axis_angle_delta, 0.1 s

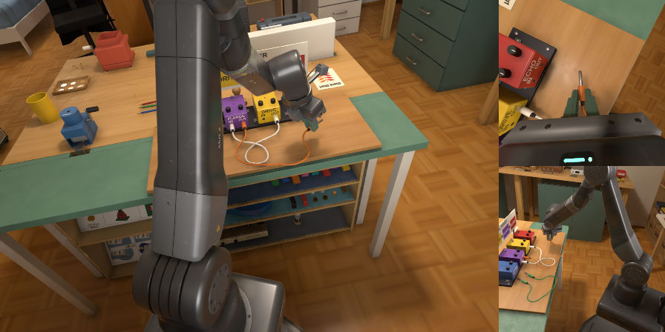R 612 -127 71, 30 -21 -93, -57 -82 0, 12. Camera -105 -208 631, 66 27 -70, 26 -96 -13

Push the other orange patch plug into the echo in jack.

position: 0.5 0.5 0.4; rotation: 0.00 0.01 1.00 9.5; gripper: 0.0
